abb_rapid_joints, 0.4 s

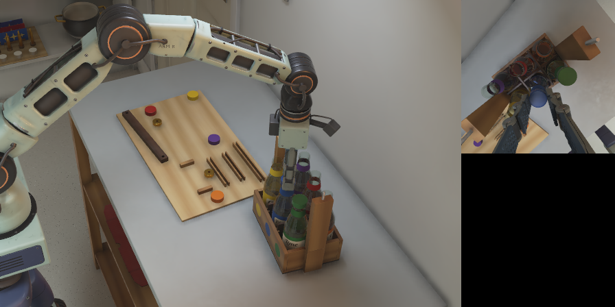R joints 0 48 -18 68 15 65 11, 639 -105 213, 1 0 -100, -49 -87 -1, 32. Torso joints 437. Base. Camera 35 -1055 1309, 32 66 -68, 91 -41 3
MoveAbsJ [0.1,48.3,-17.5,68.3,14.5,64.8,11.2], vmax, fine, tool0;
g_MoveTo 31.9;
Set_torso [436.7];
Set_base [0.0,0.0,0.0];

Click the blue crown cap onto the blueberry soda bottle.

MoveAbsJ [0.1,48.6,-17.4,68.5,14.4,64.9,11.2], vmax, fine, tool0;
g_MoveTo 0.4;
Set_torso [435.1];
